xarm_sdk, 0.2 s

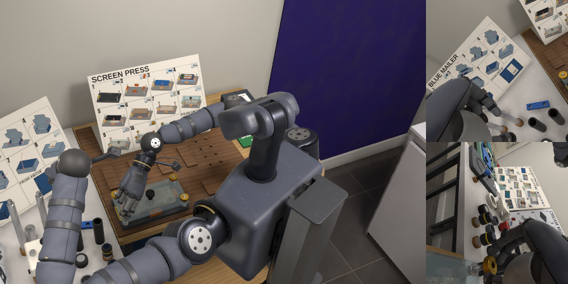R 410 145 89, 15 49 -86, -66 70 28, 19, tips 15 29 124, 24 65 125, 7 62 125, -10 43 56, -22 42 50. L 400 310 321, -1 0 -100, -97 25 0, 14, tips 15 -27 124, 15 -67 125, 6 -43 74, -10 -40 66, -21 -39 60. Base. Camera -383 739 1311, 46 -57 -68, -73 -67 7
right.set_servo_cartesian([409.9, 145.5, 89.3, 162.0, 25.2, -144.2])
right.set_gripper_position(168)
right.move_thumb(15.0, 29.1, 124.4)
right.move_index(24.2, 64.5, 125.2)
right.move_middle(6.6, 61.6, 125.0)
right.move_ring(-10.1, 43.2, 55.8)
right.move_little(-22.1, 41.9, 50.5)
left.set_servo_cartesian([400.4, 310.0, 320.7, 179.7, -0.1, -104.7])
left.set_gripper_position(121)
left.move_thumb(15.0, -26.6, 124.1)
left.move_index(15.0, -67.3, 125.4)
left.move_middle(5.9, -43.3, 73.7)
left.move_ring(-10.1, -40.4, 66.0)
left.move_little(-21.3, -38.8, 59.8)
base.move(0.0, 0.0, 0.0)

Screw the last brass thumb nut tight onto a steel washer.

right.set_servo_cartesian([409.1, 145.8, 81.0, 161.9, 25.2, -144.3])
right.set_gripper_position(36)
right.move_thumb(17.3, 41.2, 121.4)
right.move_index(22.5, 55.6, 122.5)
right.move_middle(6.6, 58.9, 124.0)
right.move_ring(-10.3, 42.8, 55.4)
right.move_little(-21.7, 41.9, 50.4)
left.set_servo_cartesian([400.3, 310.3, 320.9, 179.7, -0.2, -104.7])
left.move_thumb(15.2, -26.5, 124.2)
left.move_index(14.8, -67.0, 125.4)
left.move_middle(5.8, -43.2, 73.2)
left.move_little(-20.5, -38.9, 59.3)
base.move(0.1, 0.0, 0.0)
